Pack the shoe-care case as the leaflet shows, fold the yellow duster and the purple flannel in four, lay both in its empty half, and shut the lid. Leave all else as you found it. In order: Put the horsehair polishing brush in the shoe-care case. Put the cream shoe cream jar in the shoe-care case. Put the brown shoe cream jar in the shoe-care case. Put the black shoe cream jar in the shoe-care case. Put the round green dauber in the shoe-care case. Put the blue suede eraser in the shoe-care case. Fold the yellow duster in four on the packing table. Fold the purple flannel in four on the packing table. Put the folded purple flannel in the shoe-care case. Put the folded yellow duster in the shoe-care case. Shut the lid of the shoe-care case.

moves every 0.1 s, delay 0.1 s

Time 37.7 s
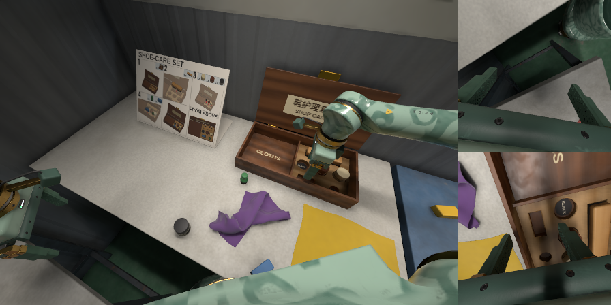C551 R560614323500600501542500591071e624548289 L404602277500600500538500408110e364538217 E488552

R450500479e472510531
R449499478
R449499478
R450499479
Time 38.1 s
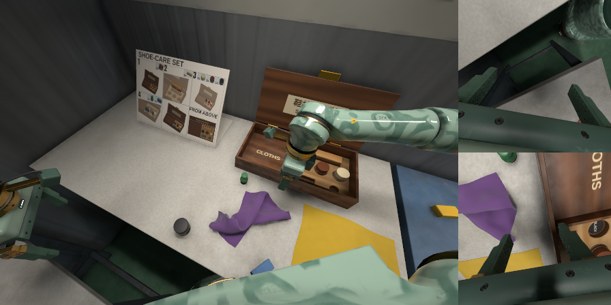C552 R539614314500600500543500590071e610553302 L404602277500600500538500408110e364538217 E488552

R450500479
R449500479
R449499478
R450499478500500500500
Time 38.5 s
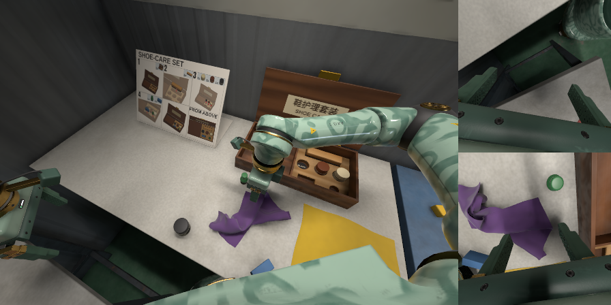C552 R517614305500600500543500590071e589558313 L404602277500600500538500408110e364538217 E488552

R450500479
R449500479500499500500
R449499479
R450499479e444500503
